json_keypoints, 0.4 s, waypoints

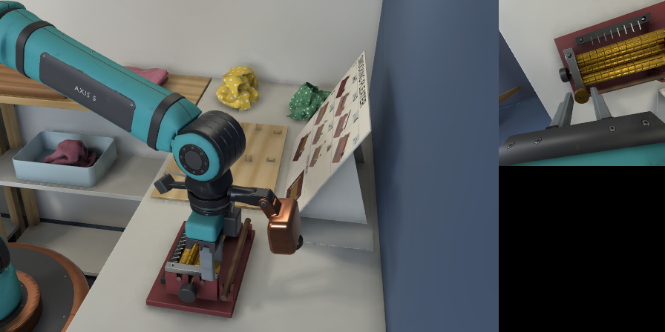R 711 -70 89, 0 0 -100, -11 99 0, 33. Camera 984 -684 688, -28 81 -52, 94 34 2
{"arm": {"points": [710.9, -70.7, 209.2, 714.1, -96.8, 89.2, 708.4, -44.0, 89.3]}}

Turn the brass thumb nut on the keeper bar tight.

{"arm": {"points": [710.8, -70.7, 208.9, 711.9, -80.4, 88.9, 710.1, -60.4, 89.0]}}
